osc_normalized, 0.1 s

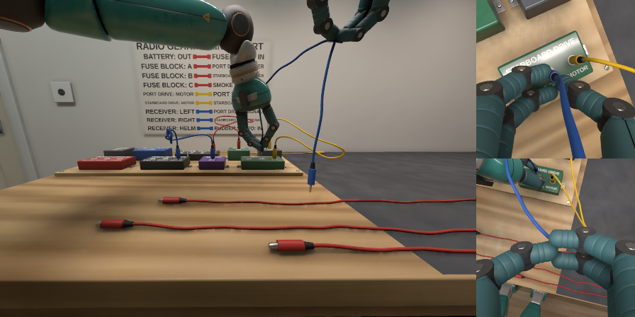R 470 -146 248, 40 14 -91, 27 -96 -3, 0, tips 0 -7 129, 12 3 130, -12 3 131. L 593 -59 78, 25 -28 -92, -47 -87 14, 0, tips 0 9 145, 12 -12 146, -12 -5 145. Base. Head 0 13. Camera 191 0 126, 98 0 -22, 0 -100 0

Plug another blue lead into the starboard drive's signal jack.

[0.000, 0.000, 0.000, 0.000, 0.000, 0.000, 1.00, 0.000, 0.000, 0.000, 0.000, 0.000, 0.000, 0.000, 0.000, 0.000, 0.001, 0.001, -0.016, 0.000, 0.000, 0.000, 0.99, 0.000, 0.000, 0.000, 0.000, 0.000, 0.000, 0.000, 0.000, 0.000, 0.000, 0.000, 0.000, 0.000, 0.000]
